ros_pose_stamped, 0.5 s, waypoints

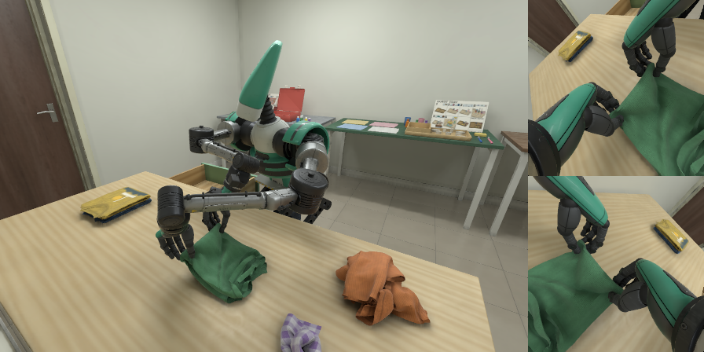R 472 204 851, 5 19 -98, 72 -68 -10, 6, tips 16 38 123, 21 60 125, 4 60 125, -12 56 122, -28 58 109. L 584 246 849, -15 10 -98, 6 99 9, 7, tips 17 -39 122, 21 -61 125, 4 -60 125, -13 -56 121, -27 -58 110. Base. Camera 761 777 1286, -59 -71 -38, -77 64 -1
right_pose: {position: {x: 0.4719, y: 0.2037, z: 0.8513}, orientation: {x: -0.916, y: -0.389, z: -0.058, w: 0.079}}
right_gripper: {position: 0.0064}
right_thumb: {thumb_x: 0.0161, thumb_y: 0.0383, thumb_z: 0.1230}
right_index: {index_x: 0.0214, index_y: 0.0596, index_z: 0.1253}
right_middle: {middle_x: 0.0043, middle_y: 0.0600, middle_z: 0.1248}
right_ring: {ring_x: -0.0123, ring_y: 0.0558, ring_z: 0.1216}
right_little: {little_x: -0.0277, little_y: 0.0577, little_z: 0.1094}
left_pose: {position: {x: 0.5837, y: 0.2464, z: 0.8492}, orientation: {x: -0.026, y: -0.995, z: -0.048, w: 0.079}}
left_gripper: {position: 0.0068}
left_thumb: {thumb_x: 0.0166, thumb_y: -0.0391, thumb_z: 0.1225}
left_index: {index_x: 0.0208, index_y: -0.0612, index_z: 0.1253}
left_middle: {middle_x: 0.0041, middle_y: -0.0604, middle_z: 0.1250}
left_ring: {ring_x: -0.0130, ring_y: -0.0556, ring_z: 0.1213}
left_little: {little_x: -0.0273, little_y: -0.0575, little_z: 0.1096}
base: {forward: 0.0000, left: 0.0000, turn_left: 0.000}

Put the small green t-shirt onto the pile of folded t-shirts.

right_pose: {position: {x: 0.4690, y: 0.2018, z: 0.9044}, orientation: {x: -0.912, y: -0.402, z: -0.057, w: 0.053}}
right_gripper: {position: 0.0000}
right_thumb: {thumb_x: 0.0161, thumb_y: 0.0426, thumb_z: 0.1219}
right_index: {index_x: 0.0207, index_y: 0.0549, index_z: 0.1234}
right_middle: {middle_x: 0.0043, middle_y: 0.0593, middle_z: 0.1237}
right_ring: {ring_x: -0.0123, ring_y: 0.0543, ring_z: 0.1217}
right_little: {little_x: -0.0277, little_y: 0.0568, little_z: 0.1094}
left_pose: {position: {x: 0.5799, y: 0.2473, z: 0.9018}, orientation: {x: -0.015, y: -0.997, z: -0.023, w: 0.070}}
left_gripper: {position: 0.0000}
left_thumb: {thumb_x: 0.0164, thumb_y: -0.0475, thumb_z: 0.1198}
left_index: {index_x: 0.0209, index_y: -0.0534, index_z: 0.1231}
left_middle: {middle_x: 0.0038, middle_y: -0.0575, middle_z: 0.1232}
left_ring: {ring_x: -0.0130, ring_y: -0.0554, ring_z: 0.1212}
left_little: {little_x: -0.0280, little_y: -0.0588, little_z: 0.1096}
base: {forward: -0.0002, left: 0.0000, turn_left: -0.001}
